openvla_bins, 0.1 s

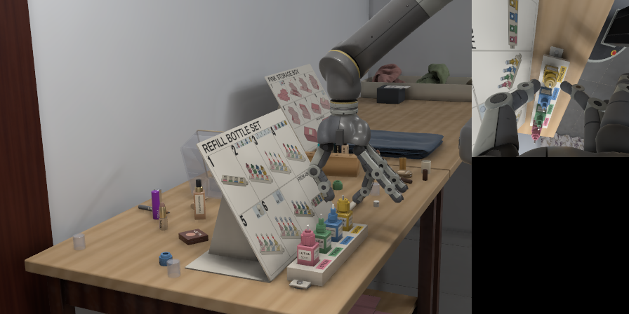R 235 78 1471, 3 97 23, 96 4 -29, 38, tips 0 -31 176, 30 124 158, 0 30 178, -30 118 163. Base. Camera 543, -3 -97 -24

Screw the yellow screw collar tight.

128 128 128 127 91 119 65 128 128 128 128 129 127 128 128 128 128 130 126 128 128 128
